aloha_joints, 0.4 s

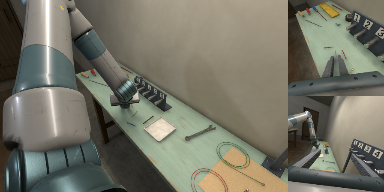R joints 42 39 -5 136 96 -64 172, 487 -108 340, 31 94 -11, 95 -30 12, 128. L joints -25 124 -21 134 -141 59 144, 409 626 18, 27 56 -79, 90 -44 0, 17. Torso joints 618. Camera 108 70 537, 50 64 -59, 79 -62 0
[-0.443, 2.169, -0.369, 2.332, -2.462, 1.030, 2.520, 0.13, 0.726, 0.688, -0.087, 2.372, 1.674, -1.118, 3.007, 1.00, 0.618]

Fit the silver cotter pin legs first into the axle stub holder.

[-0.462, 2.153, -0.356, 2.319, -2.469, 1.034, 2.517, 0.13, 0.724, 0.687, -0.088, 2.371, 1.674, -1.118, 3.005, 1.00, 0.619]
